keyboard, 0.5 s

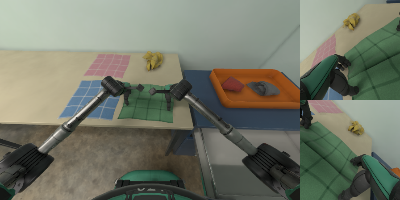R 97 489 377, 1 100 1, -1 -1 100, 96, tips 15 -12 123, 21 106 124, 4 103 126, -13 107 122, -27 101 104. L -124 489 395, 0 100 0, 0 0 -100, 70, tips 15 -6 125, 21 -90 126, 4 -92 125, -13 -86 122, -27 -86 110. Base. Head 0 45. Camera 1284, 0 79 61, 100 0 0

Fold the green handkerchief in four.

R> r1 w6 middle 1 4 0 L> a1 w2 x1 little 0 1 0
